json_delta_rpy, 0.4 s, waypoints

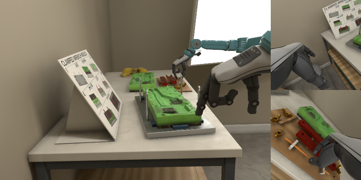R 570 -550 845, 0 -1 -100, 100 3 0, 7, tips 15 31 125, 16 62 125, 6 44 74. L 596 485 976, 2 -34 -94, -100 -5 -1, 61, tips 15 5 124, 15 -99 125, 6 -44 74. Base. Camera 740 953 1136, 7 -97 -24, -100 -6 -5

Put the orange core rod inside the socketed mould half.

{"right": {"position": {"x": -1.6, "y": 2.8, "z": -19.2}, "rotation": {"roll": 0.2, "pitch": -0.1, "yaw": 0.0}, "thumb": {"thumb_x": 0.1, "thumb_y": 0.0, "thumb_z": 0.0}, "index": {"index_x": 0.0, "index_y": 0.5, "index_z": 0.4}, "middle": {"middle_x": -0.1, "middle_y": -0.1, "middle_z": -0.6}}, "left": {"position": {"x": 0.3, "y": -0.2, "z": -0.2}, "thumb": {"thumb_x": 0.2, "thumb_y": 0.1, "thumb_z": 0.0}, "index": {"index_x": 0.1, "index_y": 0.1, "index_z": 0.0}, "middle": {"middle_x": 0.0, "middle_y": 0.0, "middle_z": 0.1}}, "base": {"forward": 0.1, "left": -0.2, "turn_left": 0.0}}
